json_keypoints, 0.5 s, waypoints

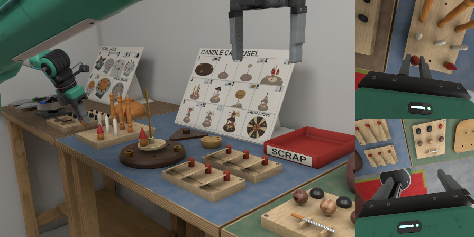R 498 -455 304, 0 0 -100, 0 -100 0, 110. L 493 298 70, 35 2 -94, 7 -100 0, 21. Base. Camera -12 -865 362, 59 77 -24, 78 -62 -6
{"right": {"points": [497.9, -454.9, 424.2, 497.8, -389.9, 304.2, 497.8, -519.9, 304.1]}, "left": {"points": [450.7, 295.6, 182.5, 494.4, 277.7, 70.3, 491.6, 318.9, 70.3]}, "base": [0.0, 0.0, 0.000]}

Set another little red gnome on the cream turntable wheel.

{"right": {"points": [498.6, -455.8, 423.5, 498.5, -390.8, 303.5, 498.6, -520.8, 303.5]}, "left": {"points": [503.5, 232.1, 243.1, 518.8, 237.8, 123.8, 501.9, 248.8, 123.9]}, "base": [-0.1, 0.5, 0.000]}
